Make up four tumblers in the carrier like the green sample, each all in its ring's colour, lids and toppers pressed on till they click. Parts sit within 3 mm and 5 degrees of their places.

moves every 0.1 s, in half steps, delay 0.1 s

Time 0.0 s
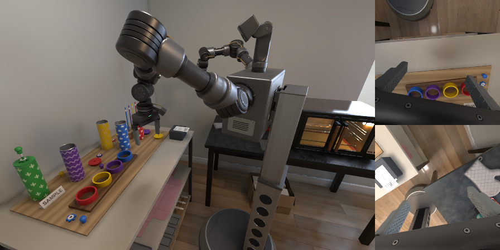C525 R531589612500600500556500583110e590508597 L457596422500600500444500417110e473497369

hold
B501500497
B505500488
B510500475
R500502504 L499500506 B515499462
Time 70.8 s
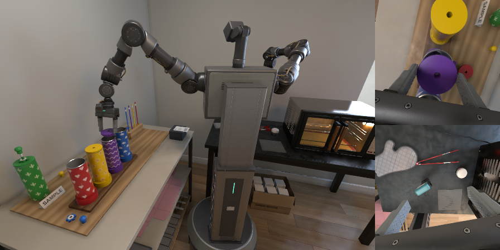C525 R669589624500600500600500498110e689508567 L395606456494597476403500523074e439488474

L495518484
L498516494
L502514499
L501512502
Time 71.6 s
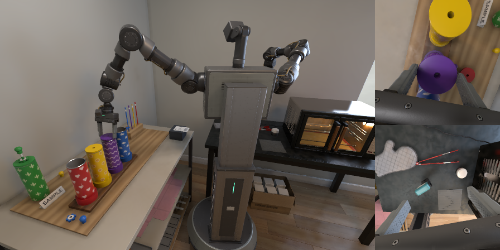C525 R669589624500600500600500498110e689508567 L394612453494597476403500523074e436492472

L499520498
L499524498
L500526500
L500524500
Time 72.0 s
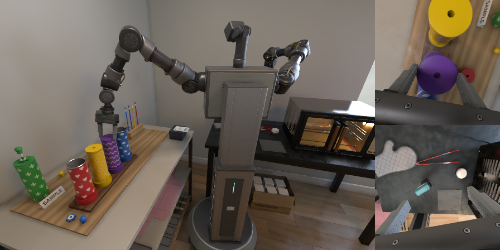C525 R670589625500600500600500498110e689508567 L394613453493597476403498524074e435494472

hold
hold
hold
L500512500
L501506502501498497514
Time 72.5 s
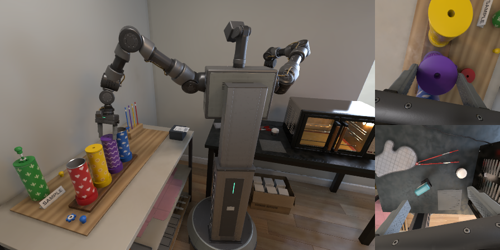C525 R670589624500600500600500498110e689508567 L394614453493597476403499524074e435494472

L501504502
hold
L502498499502500499500
L503494501
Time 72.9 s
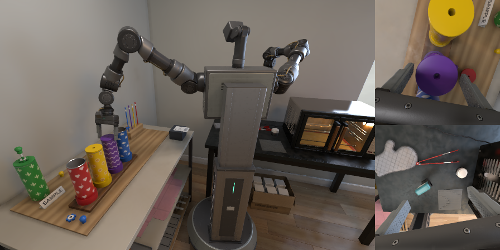C525 R669588624500600500600500498110e689508567 L394614453494597476403500523088e435494472

L503476501
L499458503500498500460
L497444521500494500460e523460528
L497442547500488500460
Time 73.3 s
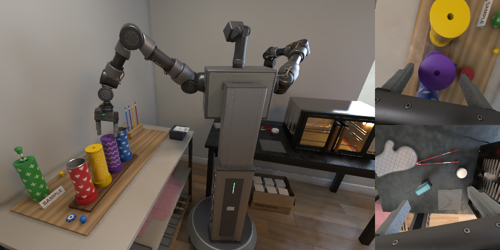C525 R669588624500600500600500498110e689508567 L394608454495597477402500522084e437491473

L498454575497480499460
L498472594497474499466
L496490605499472498500
L493498607499472498500
